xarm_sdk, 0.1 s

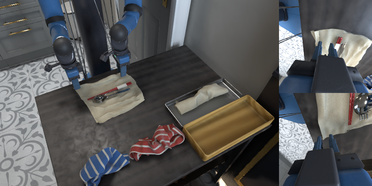R 342 -238 40, 0 1 -100, 100 -1 0, 24. L 376 -12 51, 0 -1 -100, 100 -1 0, 24. Base. Camera 1106 -290 790, -58 30 -76, 46 89 -1
right.set_servo_cartesian([342.3, -237.8, 40.1, 180.0, -0.3, 89.6])
right.set_gripper_position(217)
left.set_servo_cartesian([376.2, -11.7, 50.9, 179.8, 0.7, 89.4])
left.set_gripper_position(219)
base.move(0.0, 0.0, 0.0)

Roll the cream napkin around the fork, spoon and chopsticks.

right.set_servo_cartesian([340.1, -233.8, 35.5, 179.9, -0.3, 89.6])
left.set_servo_cartesian([355.6, -3.8, 42.3, 179.9, 0.0, 89.4])
